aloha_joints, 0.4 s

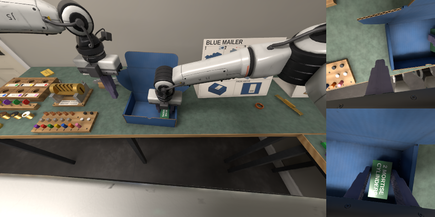R joints 98 6 -112 93 -98 68 -89, 478 17 876, 26 -1 -97, -3 -100 0, 51. L joints 122 45 -122 103 -70 78 -132, 457 234 997, 0 0 -100, -3 -100 0, 0. Torso joints 371. Base. Head 4 53. Camera 144 5 1332, 60 4 -80, 7 -100 0
[2.134, 0.780, -2.124, 1.796, -1.214, 1.363, -2.308, 0.00, 1.714, 0.112, -1.957, 1.616, -1.718, 1.187, -1.553, 0.40, 0.371, 0.000, 0.000, 0.000, 0.068, 0.921]

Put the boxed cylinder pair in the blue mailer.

[2.134, 0.780, -2.124, 1.795, -1.214, 1.363, -2.308, 0.00, 1.837, 0.147, -1.850, 1.637, -1.583, 1.306, -1.619, 0.08, 0.371, 0.000, 0.000, 0.000, 0.068, 0.918]
